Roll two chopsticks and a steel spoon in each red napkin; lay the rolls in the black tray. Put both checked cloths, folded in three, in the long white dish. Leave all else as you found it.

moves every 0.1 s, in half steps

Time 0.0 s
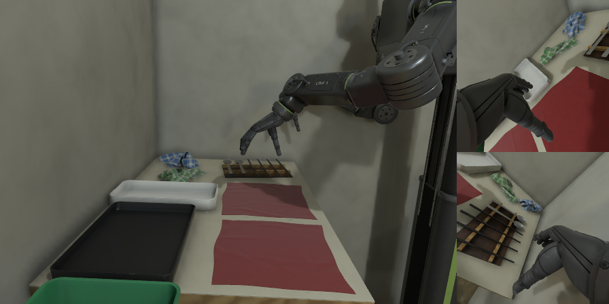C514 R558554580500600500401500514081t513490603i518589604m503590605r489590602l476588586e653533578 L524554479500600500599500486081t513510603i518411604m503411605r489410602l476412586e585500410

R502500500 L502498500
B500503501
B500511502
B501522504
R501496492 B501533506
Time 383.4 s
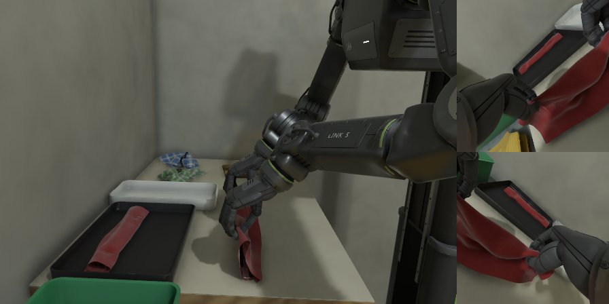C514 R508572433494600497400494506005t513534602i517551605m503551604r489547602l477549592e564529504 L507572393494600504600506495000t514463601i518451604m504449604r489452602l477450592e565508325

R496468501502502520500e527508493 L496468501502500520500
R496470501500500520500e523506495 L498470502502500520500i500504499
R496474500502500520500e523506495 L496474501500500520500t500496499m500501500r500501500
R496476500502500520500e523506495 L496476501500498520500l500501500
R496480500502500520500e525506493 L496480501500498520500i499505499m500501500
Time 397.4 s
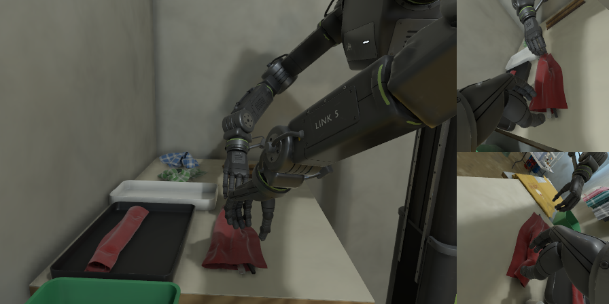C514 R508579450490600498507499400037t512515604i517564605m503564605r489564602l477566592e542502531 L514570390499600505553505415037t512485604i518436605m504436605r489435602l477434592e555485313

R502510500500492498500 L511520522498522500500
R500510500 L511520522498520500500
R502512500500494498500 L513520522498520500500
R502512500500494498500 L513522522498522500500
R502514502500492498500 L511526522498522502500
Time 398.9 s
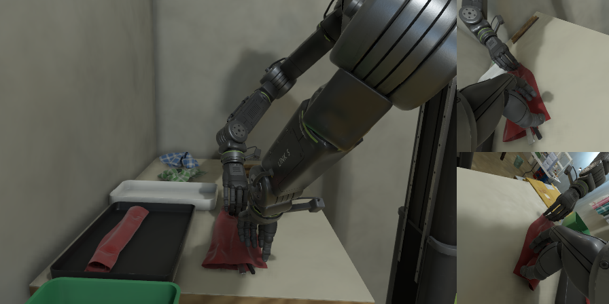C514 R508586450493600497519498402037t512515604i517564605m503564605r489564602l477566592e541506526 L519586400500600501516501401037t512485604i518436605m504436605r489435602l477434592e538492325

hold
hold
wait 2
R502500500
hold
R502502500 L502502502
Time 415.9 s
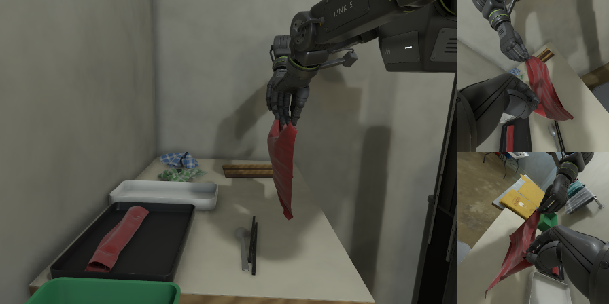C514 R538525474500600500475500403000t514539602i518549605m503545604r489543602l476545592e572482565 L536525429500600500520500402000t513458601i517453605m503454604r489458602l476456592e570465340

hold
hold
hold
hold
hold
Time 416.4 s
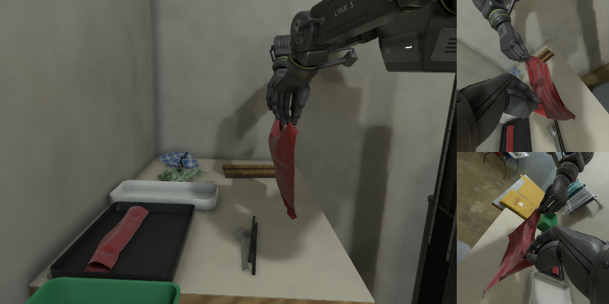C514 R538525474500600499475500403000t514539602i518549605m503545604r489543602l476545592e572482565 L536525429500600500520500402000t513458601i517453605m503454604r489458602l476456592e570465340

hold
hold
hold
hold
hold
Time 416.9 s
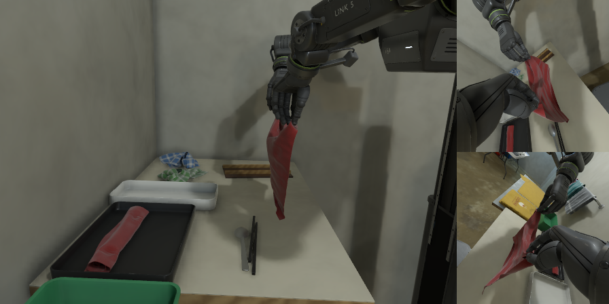C514 R538525474500600499475499403000t514539602i518549605m503545604r489543602l476545592e572482565 L536525429500600500520500402000t513458601i517453605m503454604r489458602l476456592e570465340

hold
hold
hold
hold
hold
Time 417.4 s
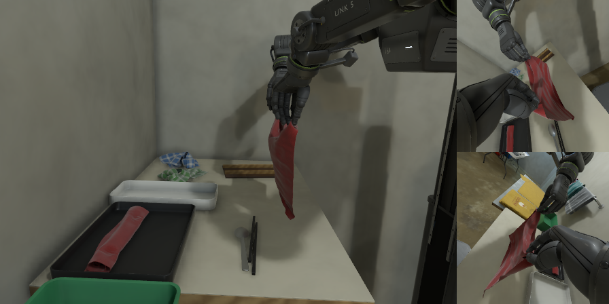C514 R538525474500600499475499403000t514539602i518549605m503545604r489543602l476545592e572482565 L536525429500600500520500402000t513458601i517453605m503454604r489458602l476456592e570465340

hold
hold
hold
hold
hold
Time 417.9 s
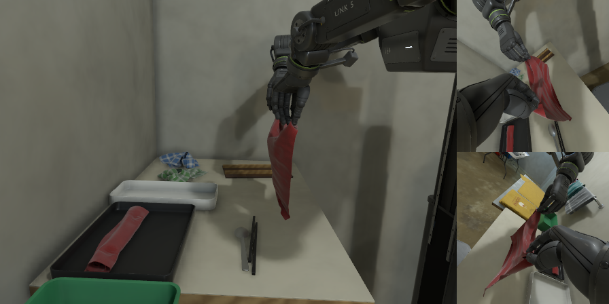C514 R538525474500600499475499403000t514539602i518549605m503545604r489543602l476545592e572482565 L536525429500600500520500402000t513458601i517453605m503454604r489458602l476456592e570465340

hold
hold
hold
hold
R497498506 L499498508
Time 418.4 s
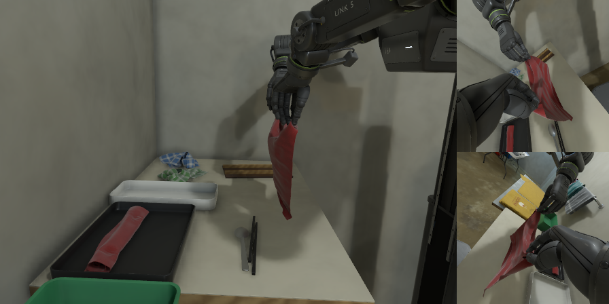C514 R538525474500600499475499403000t514539602i518549605m503545604r489543602l476545592e572482565 L536525429500600500520500402000t513458601i517453605m503454604r489458602l476456592e570465340

R492498513 L494498515
R485500524 L485498524
R480500534 L478498534
R470502545 L473498543
R465502552 L468498550
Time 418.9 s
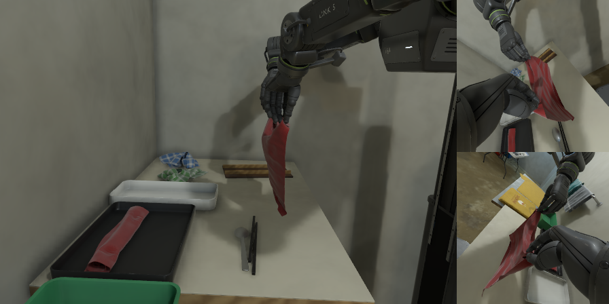C514 R533525480500600499475500403000t514539602i518549605m503545604r489543602l476545592e574481568 L532525435500600500520500402000t513458601i517453605m503454604r489458602l476456592e564466344

R461502554500498500500 L463498554500502502500
R459502553 L459498553
R457504551 L457498551500504502500
R457506551502498500500 L457498551502504500500
R457506551 L458498549502504500500
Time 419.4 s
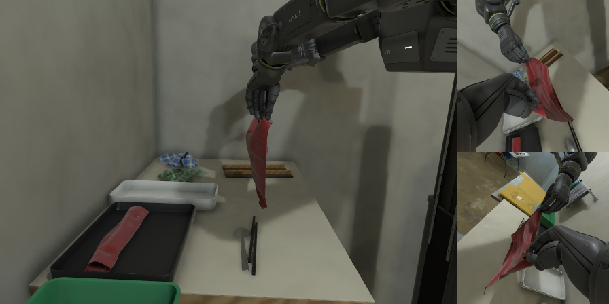C514 R524526492500600500476500403000t514539602i518549605m503545604r489543602l476545592e576479570 L522525446500600500518500402000t513458601i517453605m503454604r489458602l476456592e554467355

R455506551502498502500 L458498549502504500500
R454508549500498502500 L456498549500504502500e461500556
R454508547500496502500 L456498547500506502500e463500558
R454510547500496500500 L452498546500506502500
R452510545500496500500 L452500545500506500500
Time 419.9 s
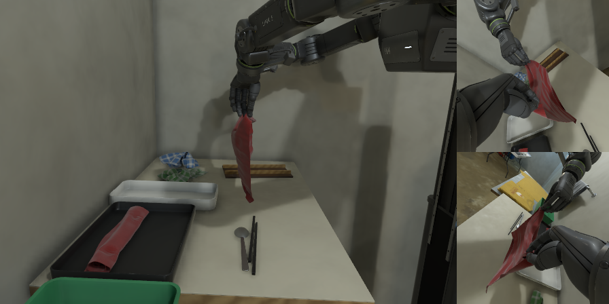C514 R514528502500600500478500402000t514539602i518549605m503545604r489543602l476545592e576479570 L512525457500600500514500401000t513458601i517453605m503454604r489458602l476456592e546468366

R450514542500496500500 L452502543500508500500
R451518538502494500500 L453502541500510502500
R457518535502494502500 L455502537502512502500
R462516528502494502500 L460504531502512502500
R473514521 L469504522502510502500
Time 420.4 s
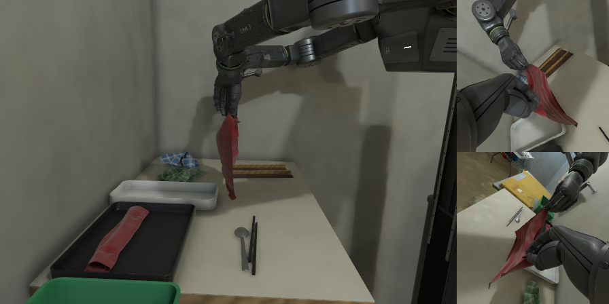C514 R504532510500600500482500402000t514539602i518549605m503545604r489543602l476545592e572481566 L502526465500600500506500400000t513458601i517453605m503454604r489458602l476456592e541471379

R480510514500496500500 L480502516500508502500
L489500507
R496502501
hold
R502498498
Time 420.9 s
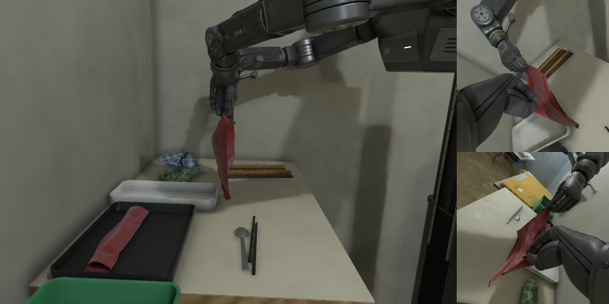C514 R501534512500600500484500401000t514539602i518549605m503545604r489543602l476545592e570482564 L500526467500600500503500400000t513458601i517453605m503454604r489458602l476456592e540472383

hold
hold
hold
hold
R502498496 L502498496
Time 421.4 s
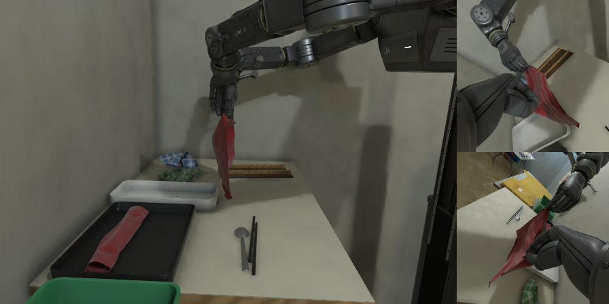C514 R501534512500600500484500401000t514539602i518549605m503545604r489543602l476545592e570482564 L500526466499600500503500400000t513458601i517453605m503454604r489458602l477456592e540472382

hold
hold
hold
hold
hold
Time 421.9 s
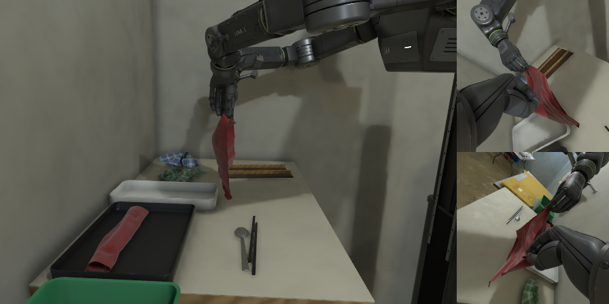C514 R501533511500600500484500401000t514539602i518549605m503545604r489543602l476545592e570482564 L499526466499600500503500400000t513458601i517453605m503454604r489458602l476456592e540472382

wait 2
R502504498 L504504499
R502510498 L504510499
R502516498 L504518497500502498500
R504522499e497502496 L504522497
R506528499 L506530497
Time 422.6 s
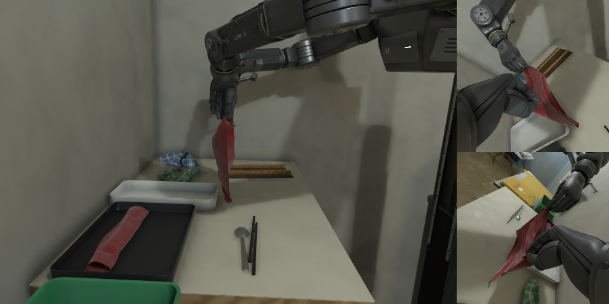C514 R501536511500600500484500401000t514539602i518549605m503545604r489543602l476545592e570483564 L500528466500600500503500400000t513458601i517453605m503454604r489458602l476456592e540473383

R508532499 L510534497
R512536497 L519536496502500500500e504512497
R521540496 L531538496e505514493
R533538496 L541538495
R543536497 L549538496
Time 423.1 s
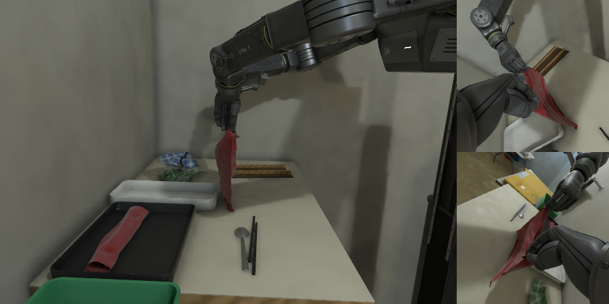C514 R504544511500600500484500401000t514539602i518549605m503545604r489543602l476545592e572485564 L504537466500600500503500400000t513458601i517453605m503454604r489458602l476456592e541476381

R549532496 L551538498
R553534496 L551538496
R553534496 L551540496
R551534496 L551540496
R551534496 L551540496
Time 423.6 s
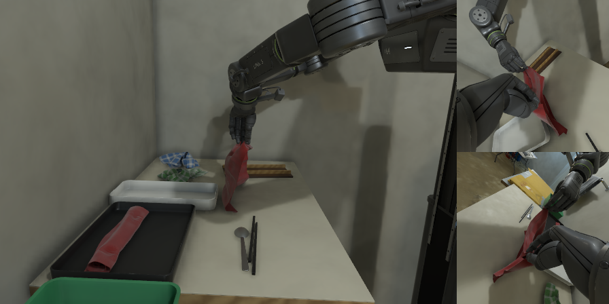C514 R514552511500600500484500401000t514539602i518549605m503545604r489543602l476545592e579487568 L514545465500600501503501400000t513458601i517453605m503454604r489458602l476456592e544480378

R551532496 L553540496
R553534496 L553538496e509514491
R553534496 L553538496e506514497
R553534498 L551540496
R551534496 L551540496
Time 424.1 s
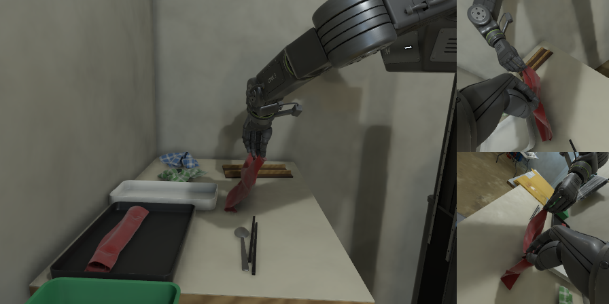C514 R525559510500600500484500401000t514539602i518549605m503545604r489543602l476545592e585489571 L525554465500600501502501400000t513458601i517453605m503454604r489458602l477456592e546483376

R551532496 L551540496
R551532496 L551540496
R553534496 L551540496
R553534498 L551540496
R551534496 L551540498t502491496
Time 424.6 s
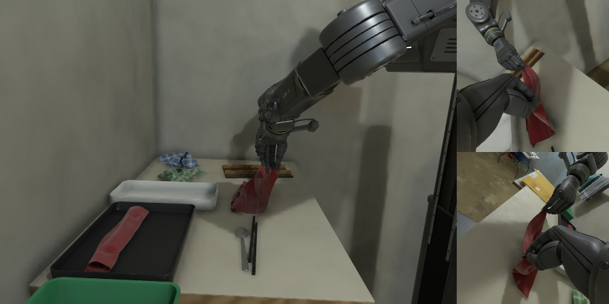C514 R536567510500600500484500401000t514539602i518549605m503545604r489543602l476545592e590490573 L535563464500600501503501400000t513458601i517453605m503454604r489458602l476456592e549489375

R551534496 L551540498
R551534496e516502504 L551540496
R551534496 L551540496
R549534496 L549542496
R551536496 L549542496
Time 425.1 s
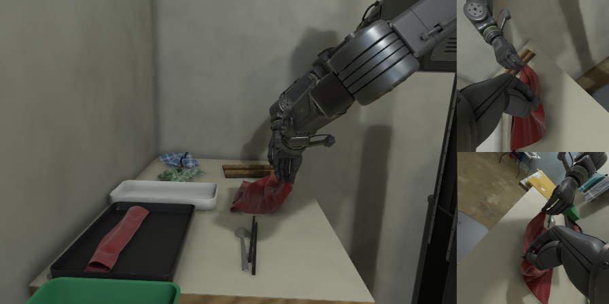C514 R546574510500600500484500401000t514539602i518549605m503545604r489543602l476545592e595491574 L545572464500600500502500400000t513458601i517453605m503454604r489458602l476456592e553497374

R549536496 L549542496
R551536496 L549542498
R547534498 L547540498
R545532497 L545538497
R541528497 L539534497
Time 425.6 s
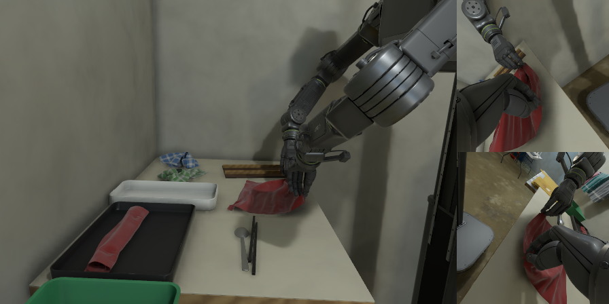C514 R556582509500600500484500401000t514539602i518549605m503545604r489543602l476545592e598493574 L555581464500600501502501400000t513458601i517453605m503454604r489458602l476456592e560504374

R537524496 L534530498
R531520498 L529524497
R526518499 L525520497
R522514499 L521516496
R516510498 L516512498
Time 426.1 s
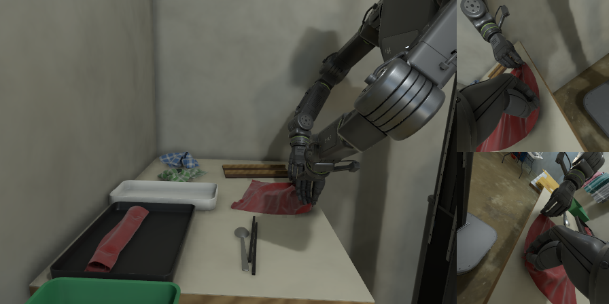C514 R562587509500600500484500401000t514539602i518549605m503545604r489543602l476545592e601494574 L561586463500600501502501400000t513458601i517453605m503454604r489458602l476456592e564509374

R510506497 L512508499
L506504499
hold
hold
R502502498 L502504498
R502504498 L502508498
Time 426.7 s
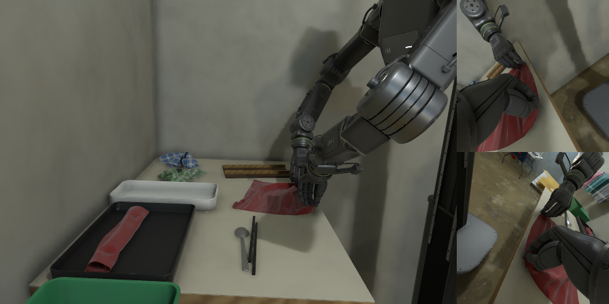C514 R563588509500600500484500401000t514539602i518549605m503545604r489543602l476545592e601495574 L562588463500600501502501400000t513458601i517453605m503454604r489458602l476456592e565510374

R502508498 L502512498
R500508498498500500500 L502512498500498500500
hold
hold
R502500498 L502500498500500502500
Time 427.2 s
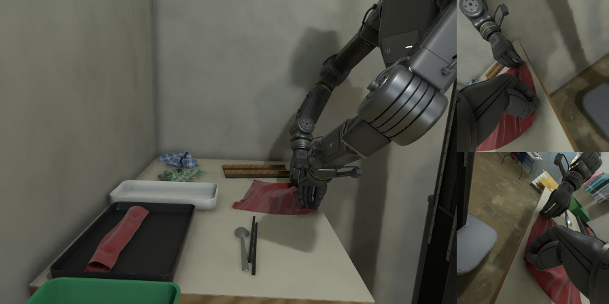C514 R563589509500600499484499401000t514539602i518549605m503545604r489543602l476545592e601496573 L562590463501600500503500400000t513458601i517453605m503454604r489458602l477456592e565511375

hold
hold
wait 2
R502500500
L500502498
R502502498
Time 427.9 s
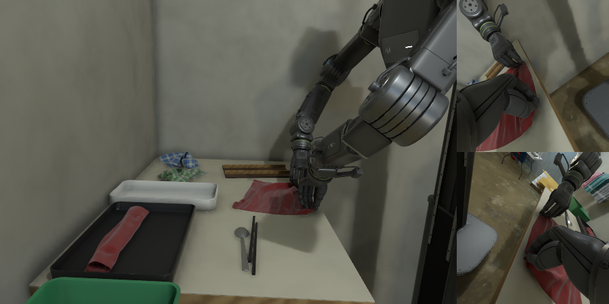C514 R563590509500600499484499401000t514539602i518549605m503545604r489543602l476545592e601496573 L562590463500600500503500400000t513458601i517453605m503454604r489458602l476456592e566511375

R502500498t500510496i499490497r500501500 L502500498t502493497i500509497r500499500
R502498500t499501499i499495498m500501500r500504500l500504500 L502498496t501502500i500504498m500500499r500495500l500496500
R502498502t499490502i499502500m500507501r500507500l500509500 L503498494t500512503i501496500m500495500r500493500l500493500
R501498504t498485503i499505500m500509501r501507500l500508500 L501498492t499517504i500493501m500492501r500490500l500491500
R503498504t499486503i500504501m500507501r500507500l500506500 L501498492i500494501m500494501l500493500
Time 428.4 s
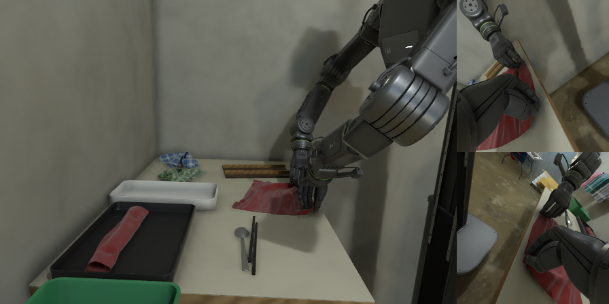C514 R563590509500600499484499401006t513532603i518551605m503551605r489549602l476552592e601496573 L562590463500600500503500400005t513467603i518450605m503450604r489451602l477450592e566511374

R503498504t499489501i500506500m500506500r500508500l500507500 L503498492t500511502i500493501m500494501r500492500l501493500
Rt500495500l501505500 L503498492t500505500i500496500l500494500
R502498502t500495500i500505500m500505500r500506500l501506500 L503500492t500505500i500495500m500495500r500494500l500493500
R502498502i500503500m500503500 L503500492t500503500i500498500m500497500r500497500l500496500
R501498504t500495500i500504500m500504500r500505500l500505500 L501500492t500505500i500496500m500495500r500495500l500495500
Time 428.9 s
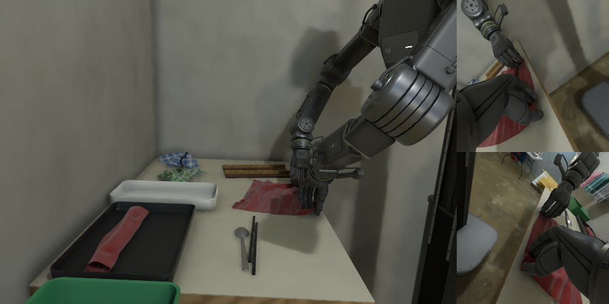C514 R563589510500600499484499401024t512521604i518557605m503558605r489557602l477559592e602495574 L562590461500600500503500400023t512478605i518443606m503443605r489442602l477441592e566510373

R503500504t500496500i500504500m500504500r500505500l500504500 L501498492m500497500r500497500
R503500504t500495500i500505500m500505500r500505500l500505500 L501498492t500505500i500495500m500495500r500495500l500495500
L503498492t500503500i500497500m500497500r500498500l500498500
R502498502t500496500i500504500m500504500r500504500l500504500 L503500490t500505500i500495500m500495500r500496500l500496500
R502498502 Lm500497500
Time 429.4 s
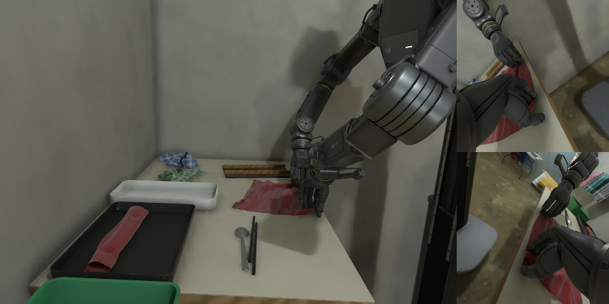C514 R564590511500600499484499401036t512515605i518564605m503564605r489564602l477566592e602495574 L562590460500600500503500400035t512484605i518437606m503436605r489437602l477435592e566510372

Rr500502500
hold
hold
hold
R502492500 L502492498
R502482498 L502484498
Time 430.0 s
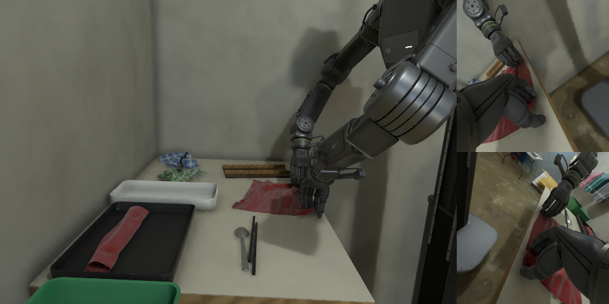C514 R564589512500600499484499401040t512513604i518565605m503566605r489566602l477568592e602495574 L562589459500600500503500400040t512487605i518434606m503434605r489434602l477433592e566509371

R502468498 L500470498
R502456498 L500460498
R502446500500504502500 L500450498500498500500
R502440502500508500500 L501446494500496500500
R500442502500514500500 L497446490500490500500
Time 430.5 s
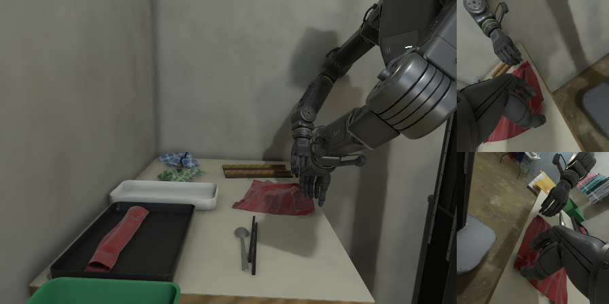C514 R564579512500600499481499402040t512513604i518565605m503566605r489566602l477568592e604489578 L562580459500600500505500400040t512487605i518434606m503434605r489434602l477433592e566507368

R500450504500520500500 L494450483500484500500
R499462506500524500500 L490458481500480498500
R499470508500526500500 L489468476500476500500
R499478508500526500500 L489476476500476500500
R499482508500526500500 L491480477500476500500
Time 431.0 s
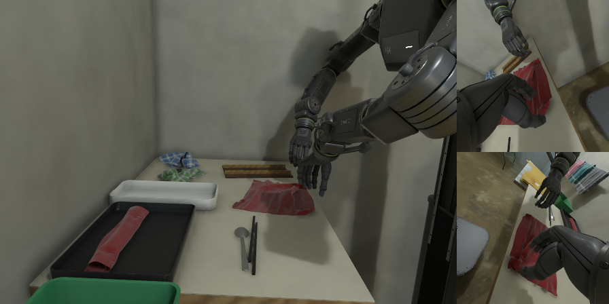C514 R563572514500600499464499407040t512513604i518565605m503566605r489566602l477568592e607483581 L559572455500600500520500402040t512487605i518434606m503434605r489434602l477433592e570505362

R499486508502526500500 L489484476500476500500
R499488508502526500500 L489488476500476500500
R499492508502526500500 L489490476500476500500
R499494508500526502500 L491492477500478500500
R499494506500524502500 L491494479500480502500
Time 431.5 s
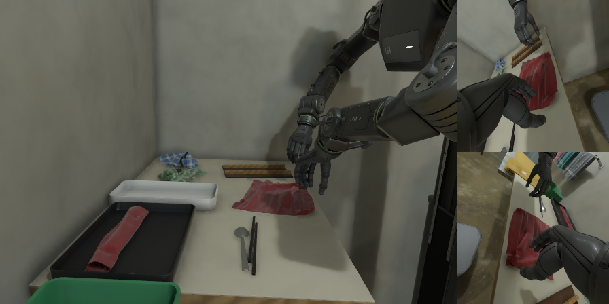C514 R562570516499600500447500415040t512513604i518565605m503566605r489566602l477568592e611481582 L557570450501600500537500407040t512487605i518434606m503434605r489434602l477433592e575505357

R499496506500520500500 L492498481500482500500
R500498504500516500500 L494498487500484500500
R500498504500512500500 L495500489500488500500
hold
hold
